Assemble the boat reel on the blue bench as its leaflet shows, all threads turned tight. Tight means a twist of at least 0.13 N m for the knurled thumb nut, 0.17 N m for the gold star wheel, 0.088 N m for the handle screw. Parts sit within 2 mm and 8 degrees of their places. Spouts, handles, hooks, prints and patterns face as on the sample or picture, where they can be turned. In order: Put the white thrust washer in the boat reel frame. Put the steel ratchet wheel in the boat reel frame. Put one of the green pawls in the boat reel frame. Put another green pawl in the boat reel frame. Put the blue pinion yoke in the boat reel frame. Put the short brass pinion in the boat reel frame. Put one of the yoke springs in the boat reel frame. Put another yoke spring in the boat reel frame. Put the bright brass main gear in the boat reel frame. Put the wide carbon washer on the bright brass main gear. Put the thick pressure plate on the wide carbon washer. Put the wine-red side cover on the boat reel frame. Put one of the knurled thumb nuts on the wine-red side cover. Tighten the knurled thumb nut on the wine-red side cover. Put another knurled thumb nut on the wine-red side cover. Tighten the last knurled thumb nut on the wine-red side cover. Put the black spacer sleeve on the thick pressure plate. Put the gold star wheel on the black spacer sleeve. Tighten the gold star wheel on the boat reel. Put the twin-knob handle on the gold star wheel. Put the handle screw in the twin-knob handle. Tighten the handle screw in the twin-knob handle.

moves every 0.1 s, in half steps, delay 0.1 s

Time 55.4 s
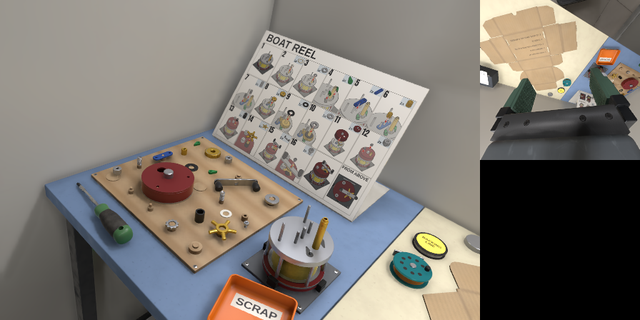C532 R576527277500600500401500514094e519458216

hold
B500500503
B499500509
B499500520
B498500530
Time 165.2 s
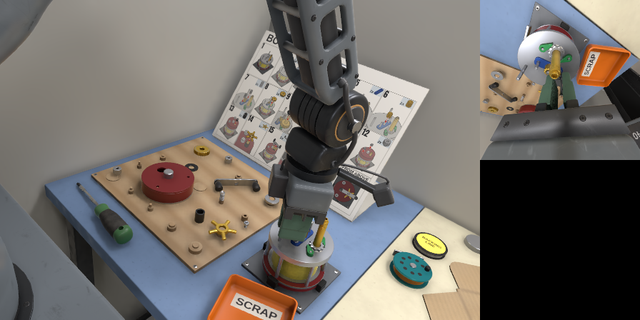C532 R531594349500600500494500400012e489476319

R498456502500502500500
R495446507500508500509
R488466519500518500500
R480494531500528500500
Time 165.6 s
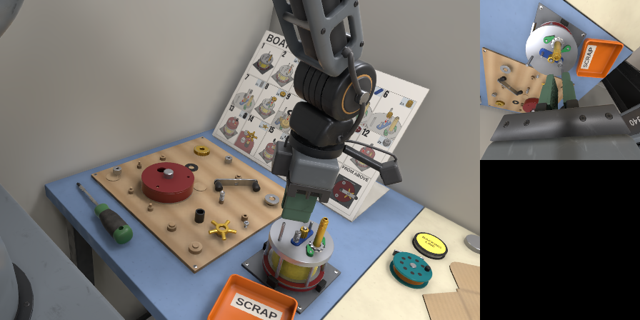C532 R530585350500600500490500401012e484472317

R478510540500534500500
R476516540500536500500
R476518538500536500500
R478516540500536500500
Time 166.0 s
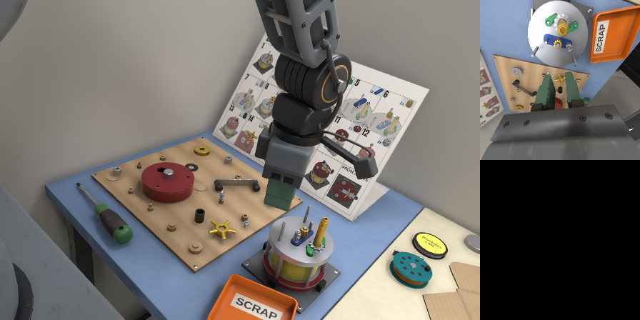C532 R525587358500600500465500406021e482473321

R478516540500536500500
R476516540500536500500
R476516538500536502500
R476516538500536500500
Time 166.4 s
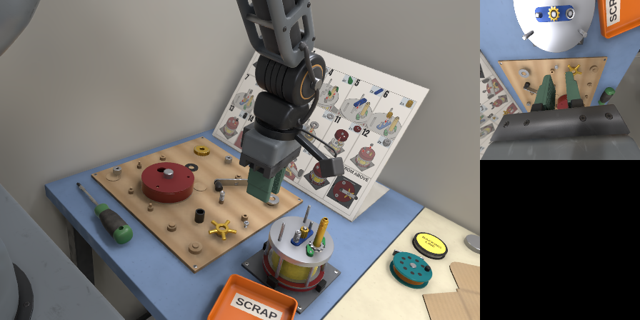C532 R520591367500600500441500420021e482476326

R476516538500536500500
R476516540502534500500
R476516540502534500500
R476518538500536500500
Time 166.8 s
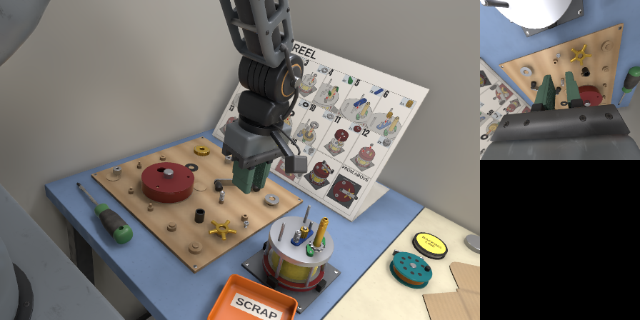C532 R514594376500600500421500438021e480479332

R476516540500536500500
R476516538500536502500
R478516538500536502500
R479516535500534500500
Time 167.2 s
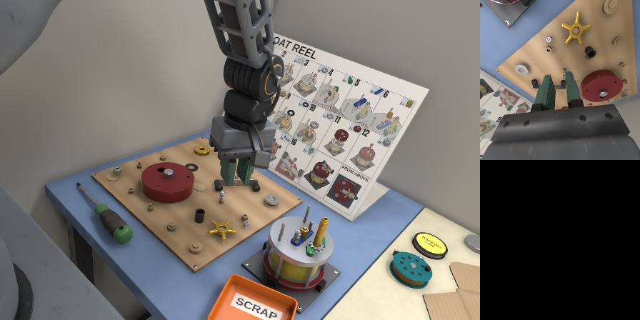C532 R510598383500600500409500459021e479483338

R482516531500528500500
R485518524500522500500
R491520514500514500500
R495518507
